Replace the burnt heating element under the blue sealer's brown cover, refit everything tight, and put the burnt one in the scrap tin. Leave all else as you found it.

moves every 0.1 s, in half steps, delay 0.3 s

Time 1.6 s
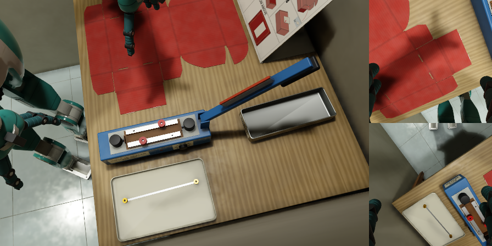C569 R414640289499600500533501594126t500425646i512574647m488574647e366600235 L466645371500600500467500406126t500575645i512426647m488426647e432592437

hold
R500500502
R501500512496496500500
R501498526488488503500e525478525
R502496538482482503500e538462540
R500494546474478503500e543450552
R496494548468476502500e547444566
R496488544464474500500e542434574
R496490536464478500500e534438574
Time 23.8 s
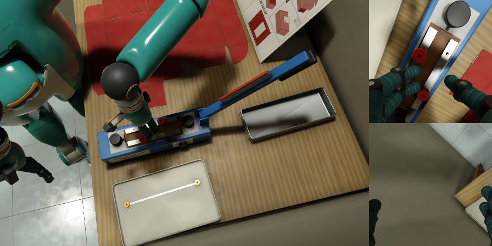C569 R410635264476587458552548570126t500425646i512574647m488574647e361575249 L465676316500600500433500575030t500526645i512479646m488479646e506607378

L527502511500468500500
L525500511500470500500
L520500509500474500500e499488518
L512500505500484500500
hold
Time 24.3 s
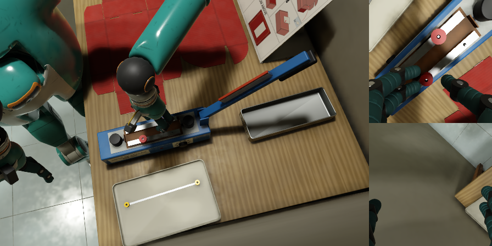C569 R410635264476587458552548570126t500425646i512574647m488574647e361575249 L473676319500600500412500548027t500523645i512478646m488479646e506606386

hold
L500502500
L500504504i500501500
L500506508
L500508508
L500510504
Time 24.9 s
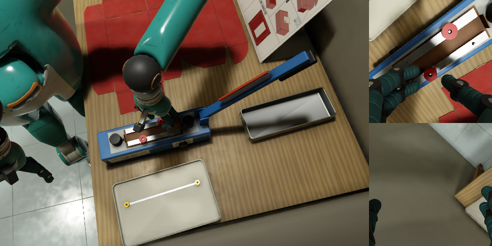C569 R410635264476587458552548570126t500425646i512574647m488574647e361575249 L474676320500600500409500542028t500523645i512478646m488478646e506605387

L500510502
L500512500
L500512500
L500512500
L500510500
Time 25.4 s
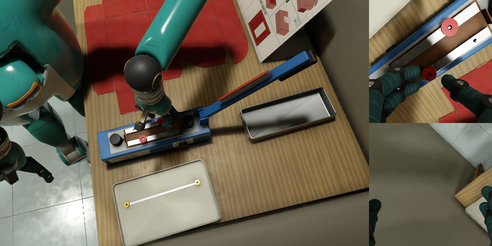C569 R410635264476587458552548570126t500425646i512574647m488574647e361575249 L474678321500600500409500542027t500523645i512479646m488478646e506605388

L500512500
L500510500
L500506500
hold
L500502500
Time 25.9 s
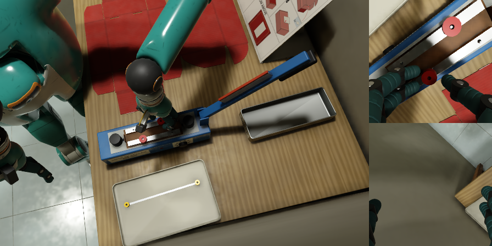C569 R410635264476587458552548570126t500425646i512574647m488574647e361575249 L474682322500600500409500542027t500523645i512479646m488478646e506607387

hold
L500502500
L500502500
L500504500
hold
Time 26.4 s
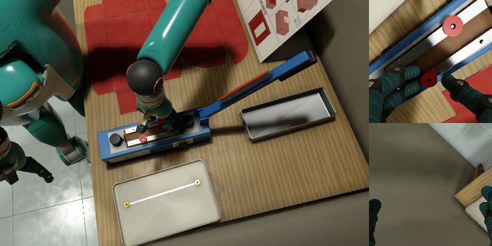C569 R410635264476587458552548570126t500425646i512574647m488574647e361575249 L474683322500600500409500542027t500523645i512479646m488478646e506607387

L500502500
L498502500
L498504500
L500500500
hold
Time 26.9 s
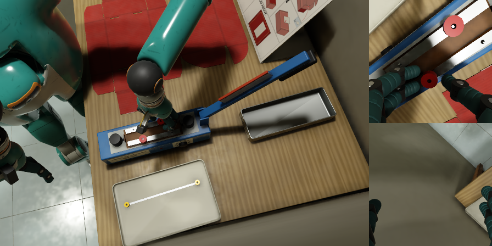C569 R410635264476587458552548570126t500425646i512574647m488574647e361575249 L474683321500600500409500542027t500523645i512479646m488478646e506608387

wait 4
L500498500t500499500i500501500m500501500
L500496500t500493498i500505499m500505499
Lt500487496i500510497m500510497
Lt500481492i500515495m500515495
Lt500504502i500502501m500502501
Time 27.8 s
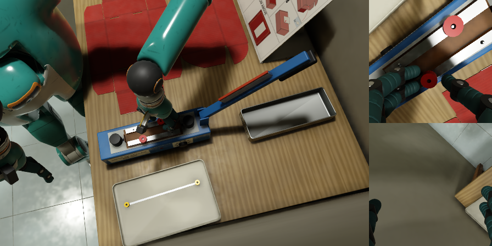C569 R410635264476587458552548570126t500425646i512574647m488574647e361575249 L474683322500600500409500542027t500523645i512479646m488478646e506608387

Lt500501501i500498501m500499501
Lt500493498i500504499m500505499
Lt500483493i500511496m500511496
Lt500483492i500512495m500512495
Lt500483492i500513495m500513495
